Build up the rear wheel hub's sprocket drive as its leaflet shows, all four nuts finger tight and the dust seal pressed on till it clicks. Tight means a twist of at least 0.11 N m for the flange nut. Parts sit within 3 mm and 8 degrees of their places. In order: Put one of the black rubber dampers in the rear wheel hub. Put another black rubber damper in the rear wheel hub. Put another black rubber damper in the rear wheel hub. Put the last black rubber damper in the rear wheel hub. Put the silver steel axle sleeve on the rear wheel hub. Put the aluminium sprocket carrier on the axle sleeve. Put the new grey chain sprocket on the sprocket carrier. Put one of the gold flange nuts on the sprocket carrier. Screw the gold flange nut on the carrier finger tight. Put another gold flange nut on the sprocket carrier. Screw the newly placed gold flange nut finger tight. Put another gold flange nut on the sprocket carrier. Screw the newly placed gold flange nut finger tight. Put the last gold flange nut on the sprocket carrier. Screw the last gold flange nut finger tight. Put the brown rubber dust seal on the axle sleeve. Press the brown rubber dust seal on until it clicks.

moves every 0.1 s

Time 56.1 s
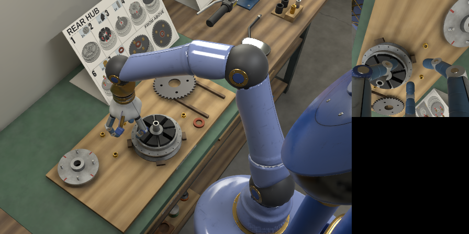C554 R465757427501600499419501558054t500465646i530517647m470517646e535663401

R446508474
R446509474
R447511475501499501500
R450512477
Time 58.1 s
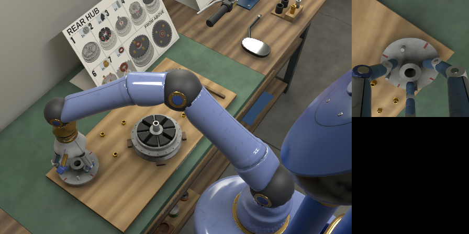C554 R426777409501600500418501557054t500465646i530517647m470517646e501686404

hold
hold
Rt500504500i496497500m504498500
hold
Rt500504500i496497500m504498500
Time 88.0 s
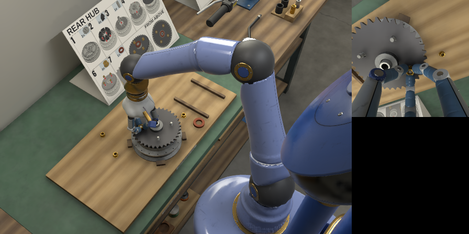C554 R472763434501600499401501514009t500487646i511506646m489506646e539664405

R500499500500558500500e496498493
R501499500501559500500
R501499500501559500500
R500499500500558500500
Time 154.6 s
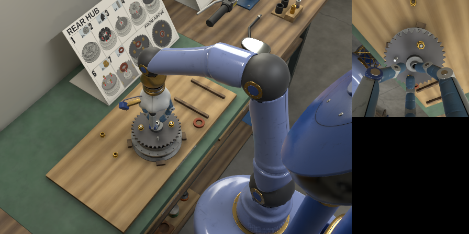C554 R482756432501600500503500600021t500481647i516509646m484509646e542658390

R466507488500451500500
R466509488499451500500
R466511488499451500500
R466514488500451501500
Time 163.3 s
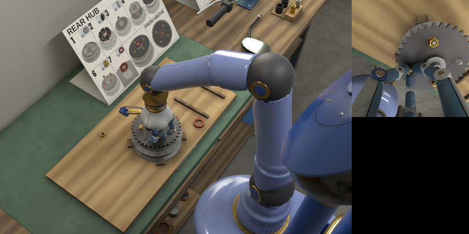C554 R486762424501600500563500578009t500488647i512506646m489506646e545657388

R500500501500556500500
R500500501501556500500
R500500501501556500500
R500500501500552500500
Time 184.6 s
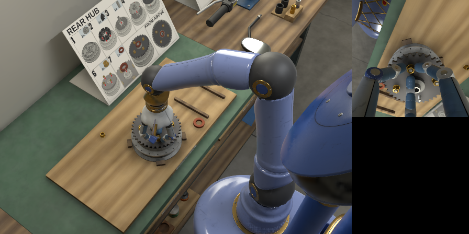C554 R486763425500600500413500549020t500482646i516509646m485509646e546657389

R500500500499445500500
R500500500500445500500
R500501500500445500500
R500502500500445500500
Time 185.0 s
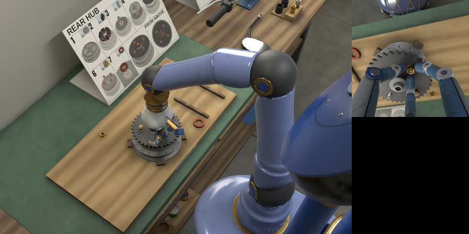C554 R486763424500600499405500467020t500482646i516509646m485509646e547657391

R500502500500446500500e503501508
R500501500500458500500
R500500500500480500500
hold
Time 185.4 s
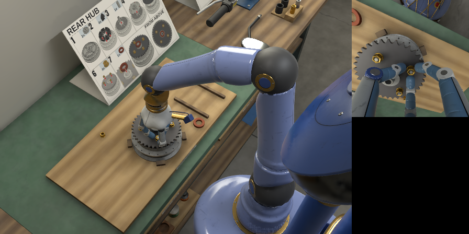C554 R486763425500600499432500427020t500482646i516509646m485509646e548658393

hold
hold
R500500499500504500500t500504500i496498500m503498500
R500500499500511500500
R500500499500529500500t500505500i496498500
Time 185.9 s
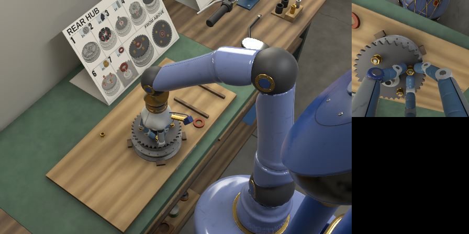C554 R486763424500600499426500432015t500485646i513508647m486508646e547658393

R500500500500547500500t500504500i496497500m503498500
R500500500500555500500t500499500i496497500m503498500
R500500500500557500500t500502499i497499498m502498499
R500500500500557500500t500506496i492497495m506496496
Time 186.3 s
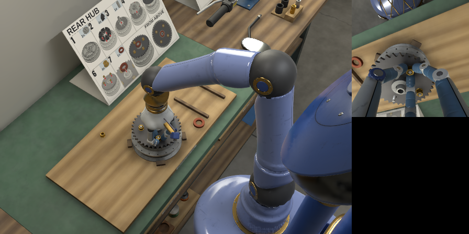C554 R486763424500600500400500504013t500485647i512506647m488508647e546657391

R500500500500557500500t500511495i488495493m510493494
R500500500500557500500i488494493m511493493
R500499501500557500500m510493494
R500499501500557500500
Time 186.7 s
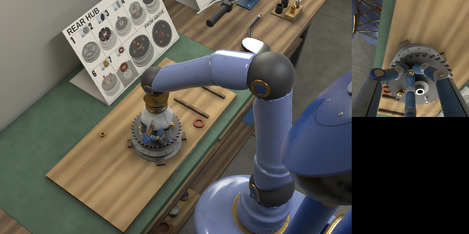C554 R486764424500600500439501579010t500487646i511506646m488507646e545657389

R500499500500557500500
R500499500500557500500
R500499501500556500500
R500499501501557500500
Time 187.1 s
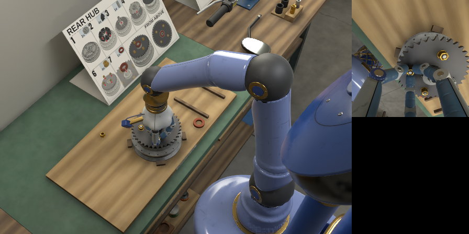C554 R486764424500600499522501598010t500487646i511506646m488506646e544657388

R500499500501557500500
R500499500500557500500
R500499500500552500500
R500499500500533500500
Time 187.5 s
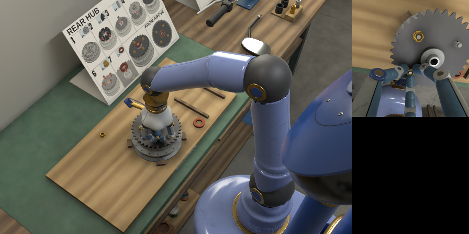C554 R486764424501600500587500549010t500487646i510506646m488506646e543657387

hold
hold
hold
R500498500500498500500t500504498i495496497m506497497
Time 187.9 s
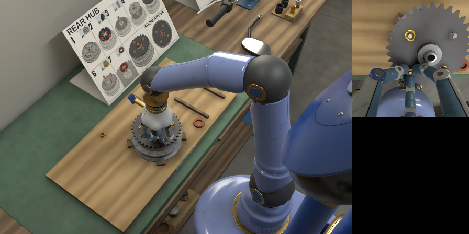C554 R486764424500600500592500540010t500487646i510507646m488506646e543657387

R501497500500493500500t500499500i500499500m501500500
R501497500500476500500i501500500m499500500
R500497499500457500500t500499500i501501500m499501500
R500498500500449500500t500498500i502501500m498501500
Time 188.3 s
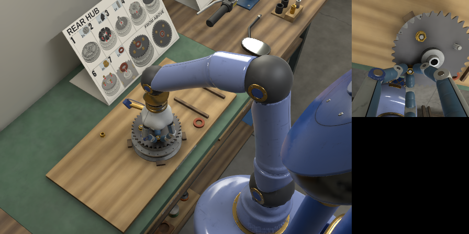C554 R486763424500600500571500570013t500486646i512507646m487507646e544657387

R500499500500448500500i502501500m498502500e503500505
R500500500500447500500t500498500
R501500500500447500500m499501500
R500500499500448500500t500499500i502501500
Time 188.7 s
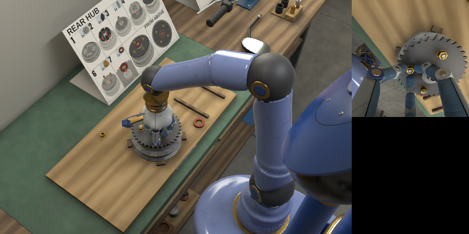C554 R486763424500600500499500600017t500483647i514508646m485509646e545657388

R500500500500448500500t500499500
R500500500499447499500t500499500m499500500
R500500501500447499500
R500500500500447500500
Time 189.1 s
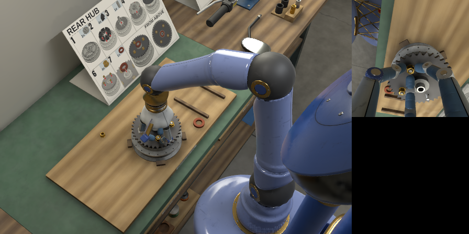C554 R486763424501600500427501568019t500482647i515509646m485509646e545657389

R500499500499448500500
R500499500500448500500
R500500500500447500500
R500500500500447500500
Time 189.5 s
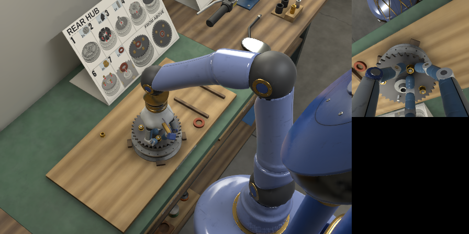C554 R486762424500600500400500505020t500482647i515509646m484509646e546657390

R500500500500451500500e504501506
R500500500500470500500
R500500500500490500500
R500500500
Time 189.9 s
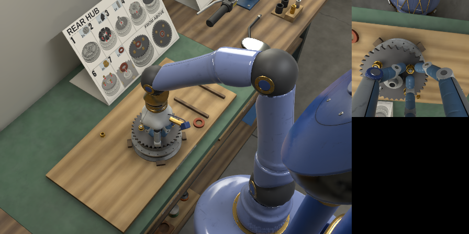C554 R486763424500600500414500449020t500482647i515509646m484509646e547657391

hold
Rt500503500i498499500m502499500
R500500500500499500500t500505500i496498500m504498500
R500500499500497500500t500505500
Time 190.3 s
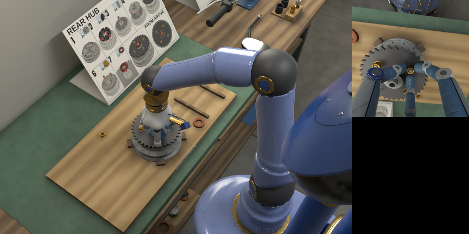C554 R486763424500600500414500449016t500485647i514508647m486508646e547657391

Rt500505500i496497500m504498500
Rt500501500i496498500m504498500
Rt500511494i487492492m513493492
Rt500521487i476486481m524486482
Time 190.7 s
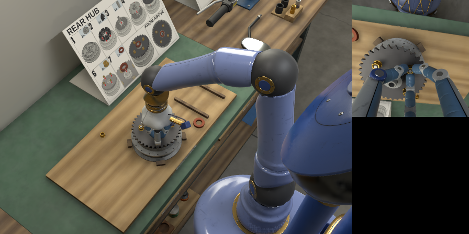C554 R486763424500600500415500447009t500487647i511506647m489506647e547657391

R500502500t500523485i474485478m526485478
R500504500500503500500t500516490i481489485m519489486
R501505501500521500500i480489485m520489485
R501505501499541500500t500515491i479488484
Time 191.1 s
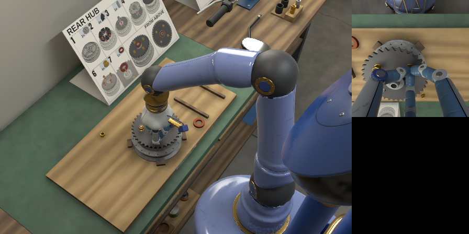C554 R486762424500600500406500467001t500492644i507504644m492504644e547657391

R501505500499550499500t500516490i478488483m521488483
R501505500500552499500t500517489i478487482m522487482
R501505500500551500500i477487481m523487482
R501505500500551500500t500518488i476486480m524487481
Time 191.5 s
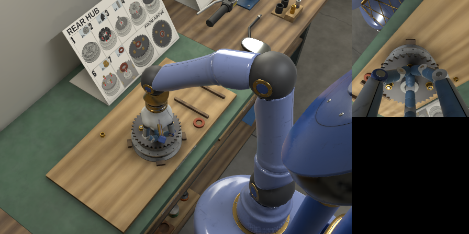C554 R486762424500600500410500543001t500492644i507504644m492504644e546657389

R501505500499551500500t500519487i475486479m525486479
R501505500499548500500
R501505499500530499500
R500505499500511499500
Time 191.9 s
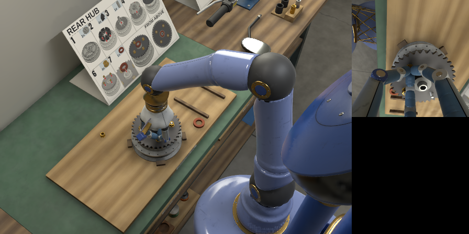C554 R486762424500600500445500584001t500492644i507504644m492504644e545657389

hold
hold
R501505499499516500500
R501505499500531500500
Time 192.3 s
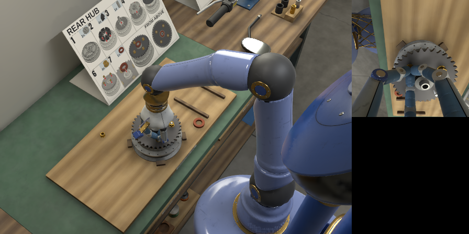C554 R486762424500600500461500592001t500492644i507504644m492504644e545657388

R501505499500532499500
R500505499499527499500
R500505499499516500500
hold
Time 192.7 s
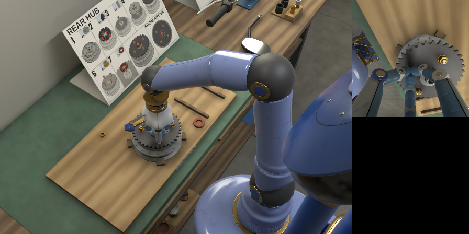C554 R486762424500600500491500600001t500492644i507504644m492504644e545657388

hold
R500505499500517499500
R500505499500532499500
R500505499499532500500
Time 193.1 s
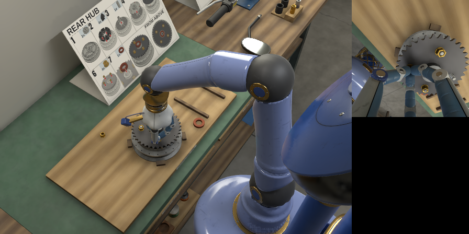C554 R486762424501600500521500598001t500492644i507504644m492504644e544657388

R500505499499526500500
R500505499500516500500
hold
hold
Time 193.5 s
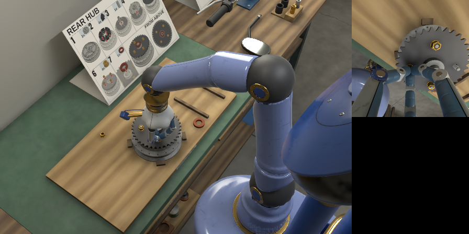C554 R486762424500600500540500592001t500492644i507504644m492504644e544657387

R500504499499516499500
R500504499499532499500
R500505499500533500500
R500505499500526500500
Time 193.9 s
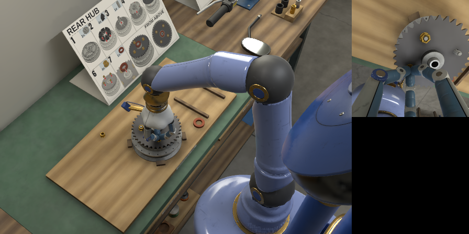C554 R486762424500600500572500569001t500492644i507504644m492504644e544657387

R500504499499515500500
hold
hold
R499505499500517499500
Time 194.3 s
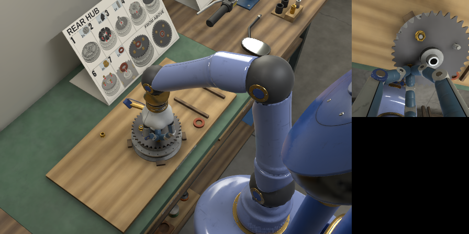C554 R486762424500600500578500563001t500492644i507504644m492504644e544657386

R499505499500532499500
R500504499500533500500
R500504500500527500500
R499504500499515500500
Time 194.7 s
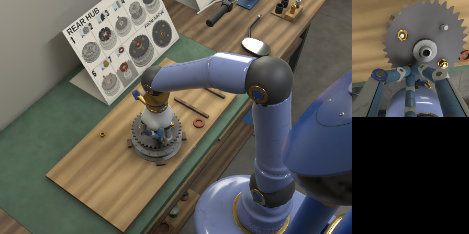C554 R486762424500600500598499521001t500492644i507504644m492504644e544657386

R499504500499505500500
hold
hold
R500504500500509500500
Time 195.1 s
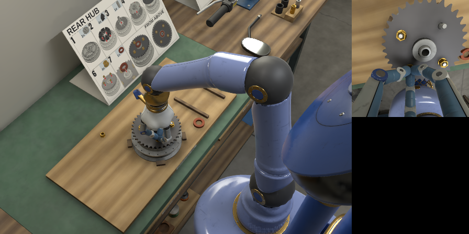C554 R486762424500600500598500517001t500492644i507504644m492504644e544657386

R500504500500517500500
R499504500500517499500
R499504500500514499500
R500504500499509500500
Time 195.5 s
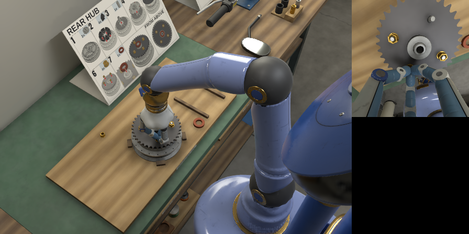C554 R486762424501600500600499496001t500492644i508504644m492505644e543657386

hold
hold
R500502500m524486480
R499499500500500500500t500512492i481490486m517489487
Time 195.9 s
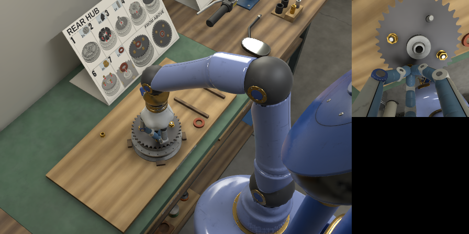C554 R486762424501600500600499495001t500492644i508504644m493505644e543657386

R497493501500497500500t500500499i496498497m503498497
R494488502500492500500t500490502i507505502m493504502
R485487505500479500500t500489503i509506503m491505503
R477491508500465500500i509505503e490505516
